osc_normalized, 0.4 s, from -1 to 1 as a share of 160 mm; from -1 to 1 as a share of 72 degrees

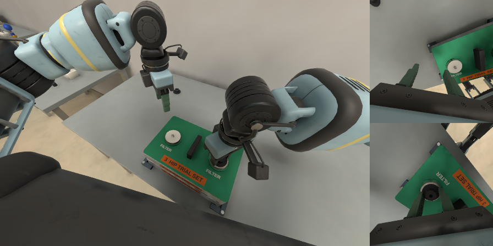R 364 -46 942, 0 0 -100, -66 75 0, 36. L 487 170 1008, -1 0 -100, -77 -64 0, 61. Base. Camera 194 19 1288, 61 15 -78, 25 -97 0

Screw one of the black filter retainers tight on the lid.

[0.000, 0.000, 0.000, -0.001, 0.000, 0.624, 0.34, 0.000, 0.000, 0.000, 0.000, 0.000, 0.000, -0.11, 0.000, 0.000, 0.000]
